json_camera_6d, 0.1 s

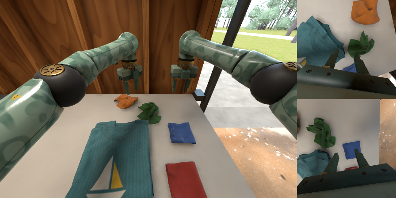R 159 -48 537, -1 81 59, 100 1 1, 49. L -85 -47 547, 0 81 58, 71 -41 58, 49. Base. Head 0 36. Camera 1319, 0 -81 -58
{"right": {"position": [0.159, -0.048, 0.537], "rotation": [-0.001, -0.587, 0.809, 1.000, 0.006, 0.005], "gripper": 0.049}, "left": {"position": [-0.085, -0.047, 0.547], "rotation": [-0.709, -0.413, 0.572, 0.705, -0.412, 0.577], "gripper": 0.049}, "base": [0.000, 0.000, 0.000], "head": [-0.001, 0.620]}

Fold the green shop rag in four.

{"right": {"position": [0.160, -0.043, 0.542], "rotation": [-0.001, -0.587, 0.809, 1.000, 0.006, 0.005], "gripper": 0.049}, "left": {"position": [-0.084, -0.042, 0.550], "rotation": [-0.709, -0.413, 0.571, 0.705, -0.411, 0.577], "gripper": 0.049}, "base": [0.000, 0.000, 0.000], "head": [-0.001, 0.620]}
